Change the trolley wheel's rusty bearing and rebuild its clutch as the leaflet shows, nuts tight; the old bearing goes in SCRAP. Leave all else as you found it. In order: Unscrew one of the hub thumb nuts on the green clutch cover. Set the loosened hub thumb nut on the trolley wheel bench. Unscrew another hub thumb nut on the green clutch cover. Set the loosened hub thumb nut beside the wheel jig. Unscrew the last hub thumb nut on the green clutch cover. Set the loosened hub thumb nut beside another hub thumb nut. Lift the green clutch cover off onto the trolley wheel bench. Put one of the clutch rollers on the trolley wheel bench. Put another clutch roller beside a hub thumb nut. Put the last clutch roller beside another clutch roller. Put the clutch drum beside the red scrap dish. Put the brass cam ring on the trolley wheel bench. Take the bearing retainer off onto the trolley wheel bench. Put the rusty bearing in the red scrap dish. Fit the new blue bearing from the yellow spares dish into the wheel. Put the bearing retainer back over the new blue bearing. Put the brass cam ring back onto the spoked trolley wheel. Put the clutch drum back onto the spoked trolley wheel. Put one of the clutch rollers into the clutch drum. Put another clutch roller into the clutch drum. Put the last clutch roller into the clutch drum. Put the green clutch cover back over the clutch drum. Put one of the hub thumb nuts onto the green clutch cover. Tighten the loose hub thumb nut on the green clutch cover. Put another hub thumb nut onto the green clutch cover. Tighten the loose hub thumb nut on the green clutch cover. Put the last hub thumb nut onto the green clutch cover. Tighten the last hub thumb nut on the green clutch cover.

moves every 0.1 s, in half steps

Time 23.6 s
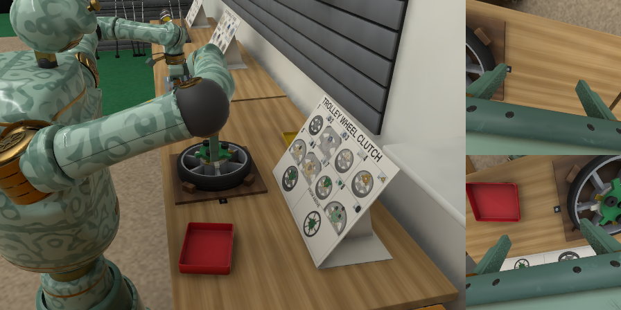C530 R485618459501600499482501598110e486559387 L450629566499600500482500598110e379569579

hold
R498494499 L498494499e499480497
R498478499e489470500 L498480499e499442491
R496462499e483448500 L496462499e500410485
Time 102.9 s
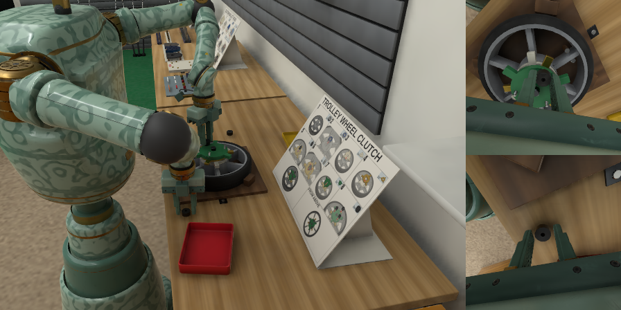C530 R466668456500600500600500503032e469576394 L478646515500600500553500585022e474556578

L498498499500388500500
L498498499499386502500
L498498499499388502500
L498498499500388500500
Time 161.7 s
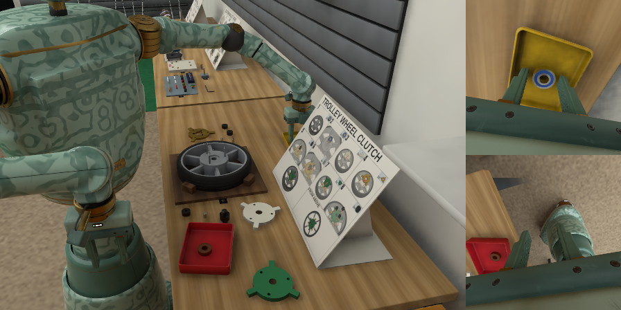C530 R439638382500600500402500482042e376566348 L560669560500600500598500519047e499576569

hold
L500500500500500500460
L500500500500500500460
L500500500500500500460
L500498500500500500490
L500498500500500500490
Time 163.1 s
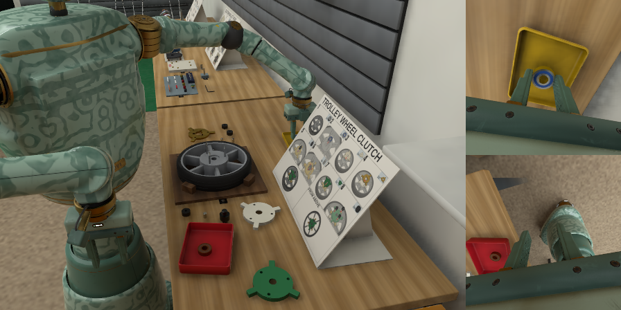C530 R439638382500600500402500482042e376566348 L559665560500600500598500519034e498574572

L474410483500522500500
L445418465502528501500
L418434446501528503500
L401452435499528502500
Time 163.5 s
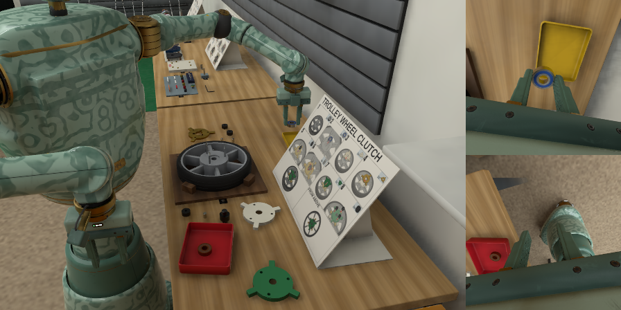C530 R439638382500600500402500482042e376566348 L549648552501600501600499501034e488567583

L396462431499528502500
L395468428499528502500
L395470428499528502500
L403472436499524502500
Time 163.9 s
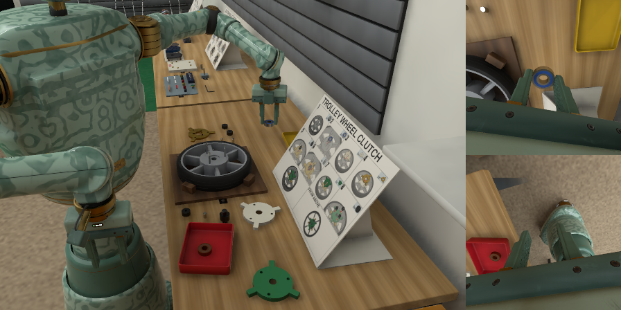C530 R439638382500600500402500482042e376566348 L527641538502600500598498481034e480566590

L418478446500520504500
L444496463500516504500
L468514479499510502500
L484514492
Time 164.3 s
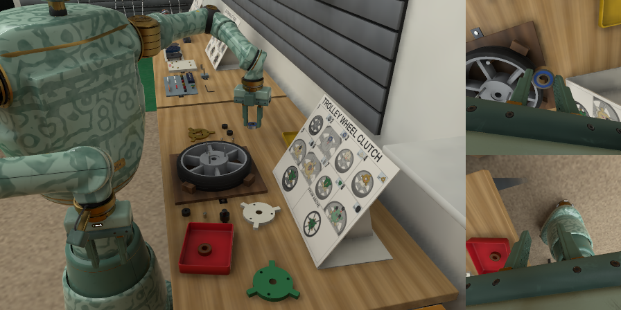C530 R439638382500600500402500482042e376566348 L515639529501600500595499470034e480565590

L494506498499502502500
hold
hold
hold
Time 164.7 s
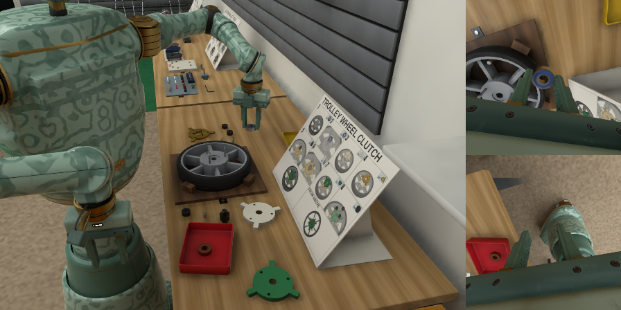C530 R439638382500600500402500482042e376566348 L514640529500600500595500469034e480566590

L499498497
L500498496 B500500502
L503498493500502500500 B500500504
L504500491 B500500506
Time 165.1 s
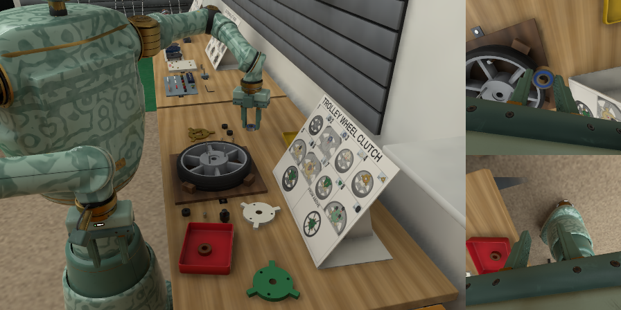C530 R439638382500600500402500481042e377566348 L514640529500600500595500469034e480566590

L505500487500504500500 B500500507
L506498485501504498500 B500500509
L507498481501504498500 B499500511
L508498480500506500500 B499500512
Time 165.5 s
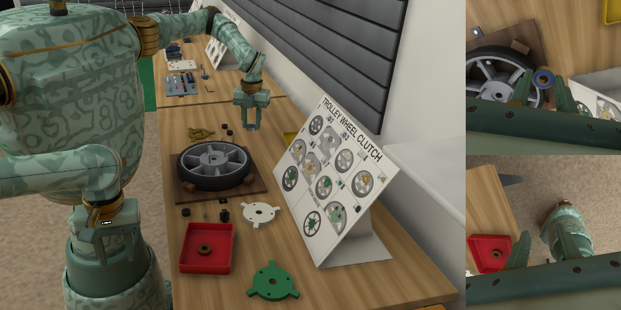C530 R442638384500600500402500478042e381566348 L514640529500600500595500469034e481566590

L507500477500506500500 B500500513
L510500474500506500500 B500500515
L512498470500506500500 B499499517
L510498470498508499500 B499499518
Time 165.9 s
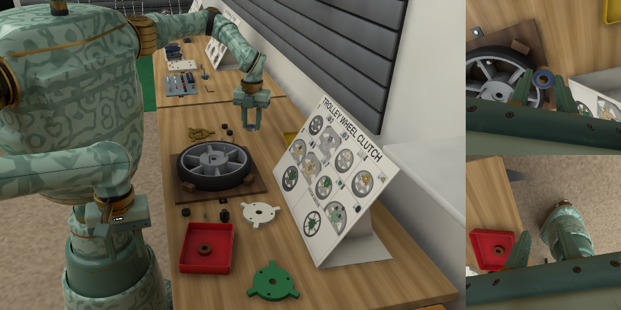C530 R447638386500600500404500473042e386566348 L514640529500600500595500469034e481567590

L511498468498508499500 B500500519
L514498465500508500500 B500500520
L515500463500508500500 B499500521
L513500462500508500500 B499500522
